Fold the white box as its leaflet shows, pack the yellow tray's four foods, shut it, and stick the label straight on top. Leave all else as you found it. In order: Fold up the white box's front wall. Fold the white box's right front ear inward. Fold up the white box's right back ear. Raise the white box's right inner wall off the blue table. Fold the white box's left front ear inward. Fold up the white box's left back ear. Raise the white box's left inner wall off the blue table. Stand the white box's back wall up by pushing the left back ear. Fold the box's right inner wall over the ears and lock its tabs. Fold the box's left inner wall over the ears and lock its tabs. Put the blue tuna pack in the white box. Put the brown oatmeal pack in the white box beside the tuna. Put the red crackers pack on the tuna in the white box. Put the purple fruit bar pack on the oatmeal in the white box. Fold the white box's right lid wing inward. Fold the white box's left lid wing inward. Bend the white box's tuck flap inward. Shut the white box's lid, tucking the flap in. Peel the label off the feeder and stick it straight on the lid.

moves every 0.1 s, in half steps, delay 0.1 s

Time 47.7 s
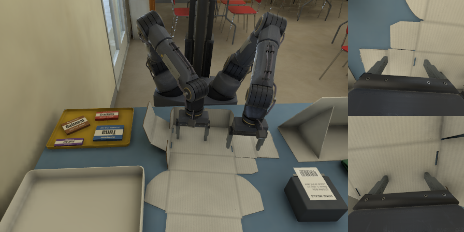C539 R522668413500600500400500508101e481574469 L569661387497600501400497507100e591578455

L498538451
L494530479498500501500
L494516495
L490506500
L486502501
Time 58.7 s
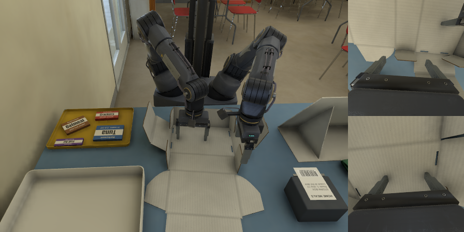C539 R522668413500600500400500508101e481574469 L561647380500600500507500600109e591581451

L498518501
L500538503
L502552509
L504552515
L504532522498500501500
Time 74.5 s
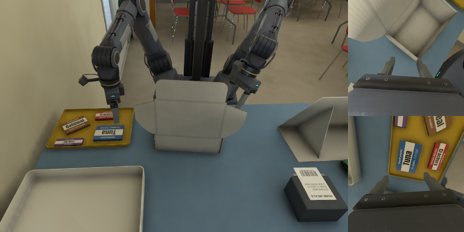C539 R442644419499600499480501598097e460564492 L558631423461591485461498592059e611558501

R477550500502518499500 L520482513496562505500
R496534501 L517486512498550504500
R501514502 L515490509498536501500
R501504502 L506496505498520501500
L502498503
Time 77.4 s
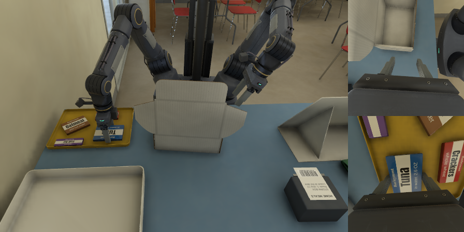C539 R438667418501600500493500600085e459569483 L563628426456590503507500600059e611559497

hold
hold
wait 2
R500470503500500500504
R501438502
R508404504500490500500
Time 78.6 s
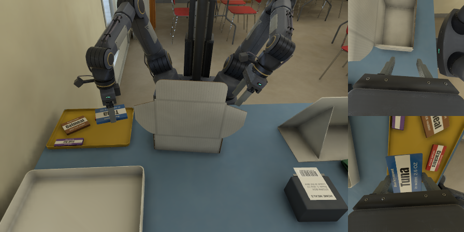C539 R447640420500600500454500589084e460562496 L563628426456590503507500600059e611559497

R564486514500418500500
R568490513500420500500
R579492510500422500500
R593492506500426500500
R612494502500440500500
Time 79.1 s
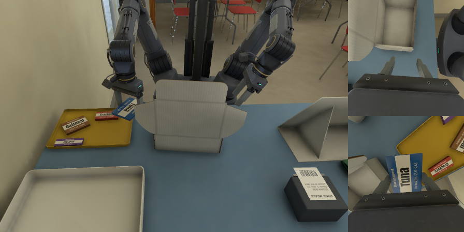C539 R466638423500600500405500532084e462561499 L563628426456590503507500600059e611559497

R626496493500462500500
R631500487500482500500
R632502484
R631502482
R631504482
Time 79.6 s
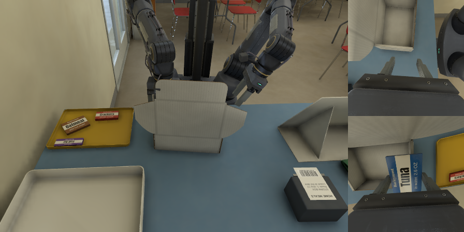C539 R501638420499600500400499508084e473562489 L563628426456590503507500600059e611559497

R628516482
R616536483
R580574489
R544606494
R514600499
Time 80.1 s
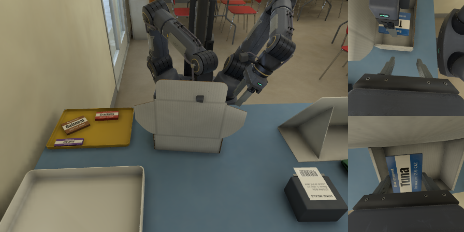C539 R530650416499600500400499508084e489568477 L563628426456590503507500600059e611559497

R500576500
R496548501
R497534502
R497518502
R497510502
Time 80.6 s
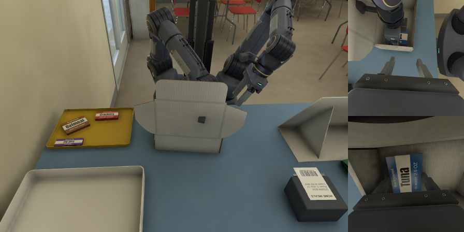C539 R531666416500600500400500508084e490572473 L563628426456590503507500600059e611559497

hold
hold
hold
R500498503500498500511
R500496503
hold
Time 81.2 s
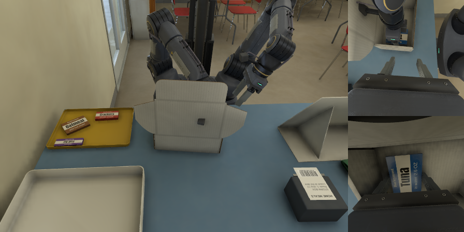C539 R531667416500600500400500507084e490572472 L563628426456590503507500600059e611559497

R498492501
R500480503
R500462503500500500503
R498424501
R491392502500500500494
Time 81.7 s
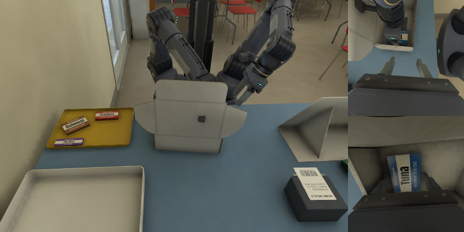C539 R531663416500600500400500507095e490571474 L563628426456590503507500600059e611559497

R463392508
R431410513
R401446516
R382476518500500500497
R373490519
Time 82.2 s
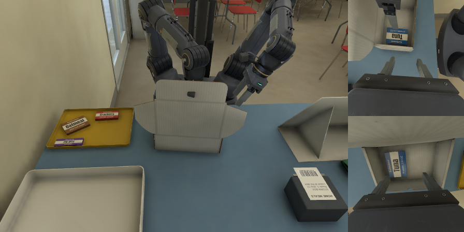C539 R517639418500600500400500507089e480564485 L563628426456590503507500600059e611559497

R375494521
R376496520
R376496520500502500500
R378498519500506500500
R374500517501514502500
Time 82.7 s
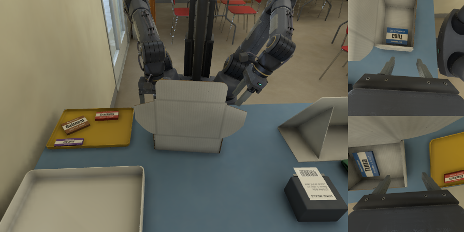C539 R479638423501600500400501508087e463560499 L563628426456590503507500600059e611559497

R377502514501522502500
R376504513498530501500
R373506512498536501500
R373506512501540502500
R372508511501542502500
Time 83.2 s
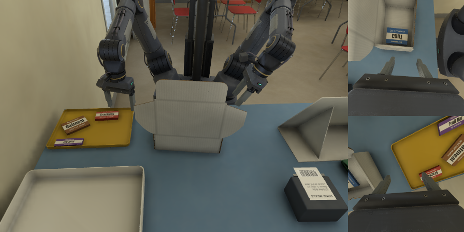C539 R445639426500600500406501534087e456562501 L563628426456590503507500600059e611559497

R376508510498542501500
R377508511498542501500
R377510511500542500500
R381518509500540500500
R386528510501538502500
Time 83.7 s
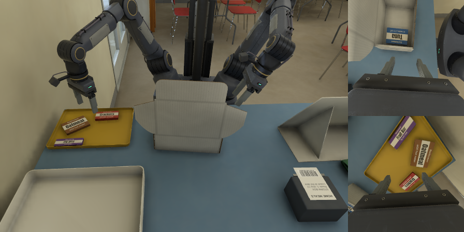C539 R411642429501600500427501568087e449568493 L563628426456590503507500600059e611559497

R429542507500524503500
R472550504498510501500
R496536501
R501514502
R503504500
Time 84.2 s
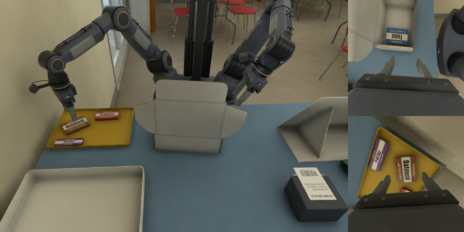C539 R398652430500600500438500578087e445573489 L563628426456590503507500600059e611559497

hold
hold
hold
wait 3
R502496503
hold
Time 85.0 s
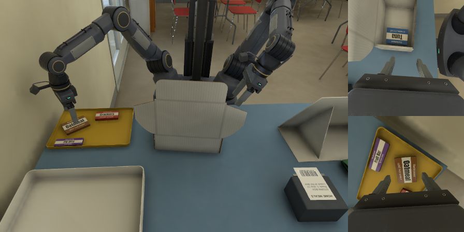C539 R398653430500600500437500578087e445573489 L563628426456590503507500600059e611559497

hold
hold
R505522504
R508544507
R505552506
R504548505
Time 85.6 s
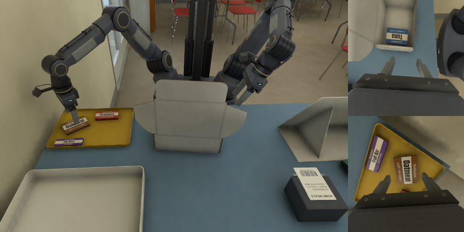C539 R399659430500600500437500578087e444573488 L563628426456590503507500600059e611559497

R504536502
R501524502
R501514502
R501508502500500500494
R501502502
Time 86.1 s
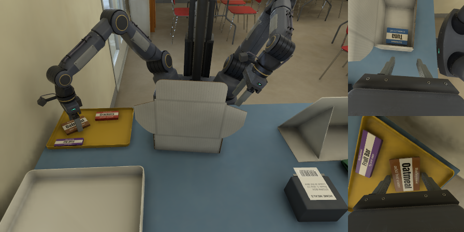C539 R399667431500600500437500578087e443575486 L563628426456590503507500600059e611559497

hold
R501498502500500500494
hold
R501498502500500500494
hold
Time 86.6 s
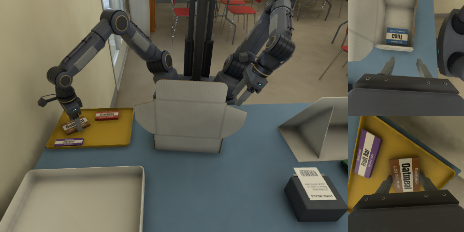C539 R399667431500600500437500578074e443575486 L563628426456590503507500600059e611559497

hold
hold
R501498502500500500494
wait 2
R501472502
R501440502
R506406501498498501500
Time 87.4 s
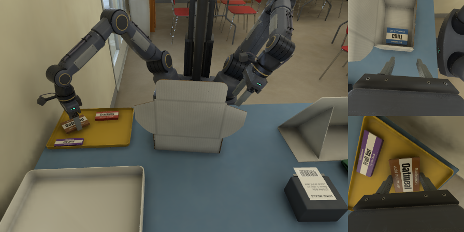C539 R399661431500600500437500578073e444573488 L563628426456590503507500600059e611559497

R520390500500494500500
R554402498500482500500
R589430494500470500500
R612460492501462502500
R622480491503460500500
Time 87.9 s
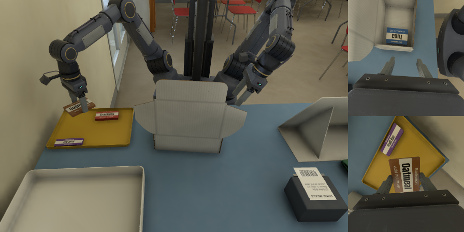C539 R413641430500600499425500567073e450567496 L563628426456590503507500600059e611559497

R625490492502458499500
R624492493500458497500
R628492492499458498500
R627492491500458500500
R627492488500460500500
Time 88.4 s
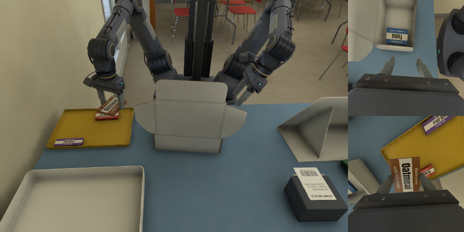C539 R450638427499600500404500529073e458561503 L563628426456590503507500600059e611559497

R623494489500466500500
R624496487500474500500
R626498483499482498500
R624500480500490497500
R622506479
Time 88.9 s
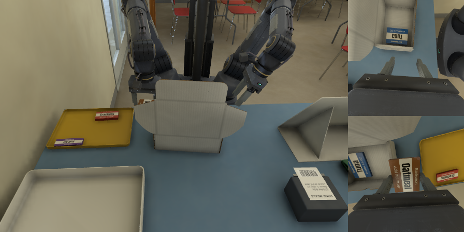C539 R481637423499600500400499508073e463560498 L563628426456590503507500600059e611559497

R614524480500500500500
R603546483
R570578489
R532602496
R507596499
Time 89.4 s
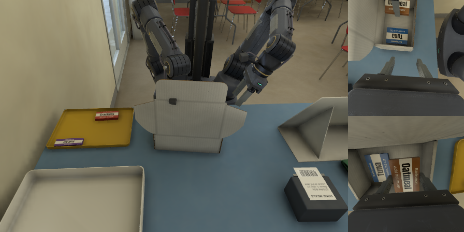C539 R507654418499600500400499507073e476565483 L563628426456590503507500600059e611559497

R498572501
R498548501
R500532503
R498520501
R498510501
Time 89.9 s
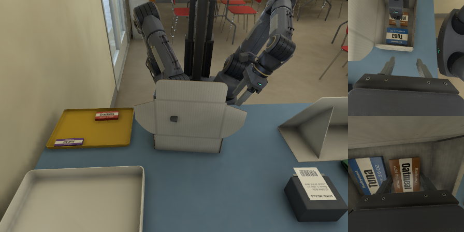C539 R507667418500600500400500507073e477568478 L563628426456590503507500600059e611559497

hold
hold
R497500502500500500511
hold
R497498502
R498494501
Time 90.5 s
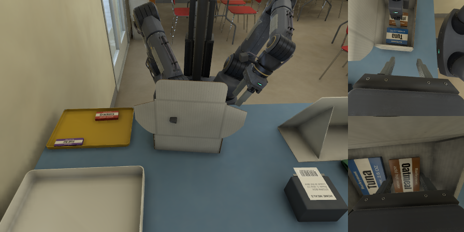C539 R507667418500600500400500507081e477568478 L563628426456590503507500600059e611559497

R500480503
R500460503500500500494
R498420501
R492390503
R462388509
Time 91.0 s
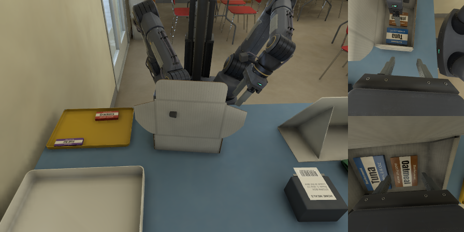C539 R506658418500600500400500507084e476566482 L563628426456590503507500600059e611559497

R424412516500500500494
R390446522
R377476527500504500494
R373494532501516502500
R370500538501530502500
